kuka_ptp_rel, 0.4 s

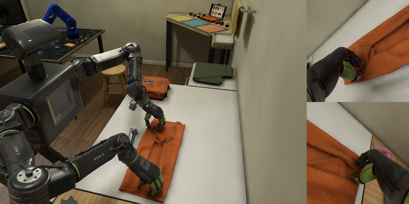R joints 94 40 -105 110 50 -69 84, 520 -141 32, 0 -1 -100, 100 -5 0, 30, tips 15 24 124, 21 69 125, 4 69 125, -13 70 122, -27 72 110. L joints 100 48 -109 123 56 -72 86, 454 166 47, -8 0 -100, -100 -6 8, 30, tips 15 -24 125, 21 -69 125, 4 -69 126, -13 -69 122, -27 -71 109. Torso joints 328. Base. Camera 684 -657 776, -22 80 -56, 97 26 -2

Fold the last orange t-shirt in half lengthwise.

R: PTP_REL {A1 3.43, A2 1.03, A3 1.58, A4 2.55, A5 3.84, A6 -2.71, A7 -1.04}
R: GRIP(30.4)
L: PTP_REL {A1 3.19, A2 1.39, A3 2.19, A4 2.91, A5 4.12, A6 -2.97, A7 -0.76}
L: GRIP(30.5)
